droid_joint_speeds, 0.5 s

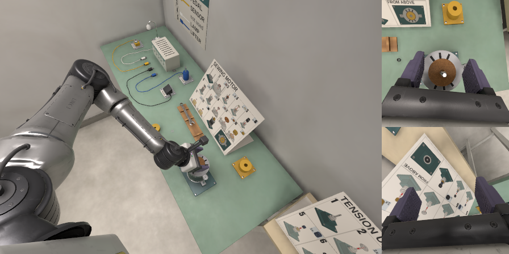R joints -22 46 25 118 52 -94 138, 326 -512 1108, 18 1 -98, -71 69 -13, 94. L joints 63 54 -115 125 -1 -49 -98, 396 182 1050, 58 -33 -74, -50 -87 0, 67. Torso joints 600. Base. Head 45 61. Camera 206 46 1731, 34 34 -88, 71 -71 0

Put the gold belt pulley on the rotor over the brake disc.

[0.00, 0.00, 0.00, 0.00, 0.00, 0.00, 0.00, 0.00, 0.15, 0.06, -0.02, 0.15, 0.14, -0.07, -0.06, 0.29, -0.001, 0.000, 0.000, 0.000, 0.00, 0.00]
